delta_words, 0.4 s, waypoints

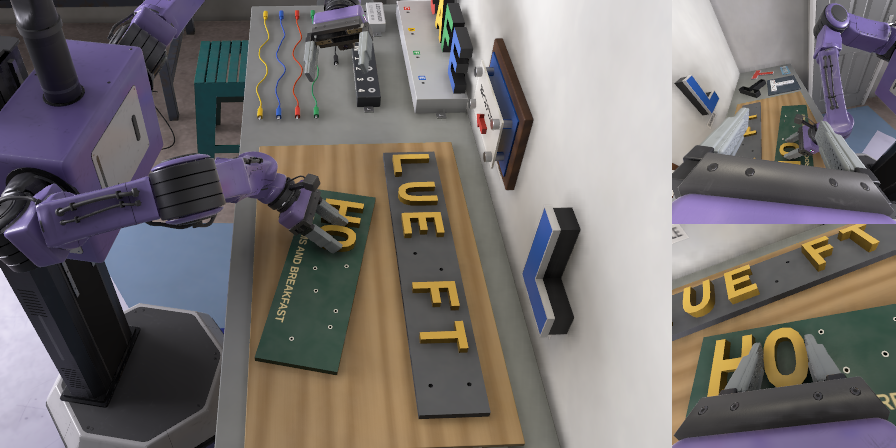R 9 1017 912, 75 64 -15, -19 0 -98, 57. L 6 719 1054, -7 31 -95, -94 31 17, 94. Camera 1063, 1 73 68, 100 -1 0

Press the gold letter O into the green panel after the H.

R down 19 near 1 tipleft 1 close 10 L right 0 tipaway 0
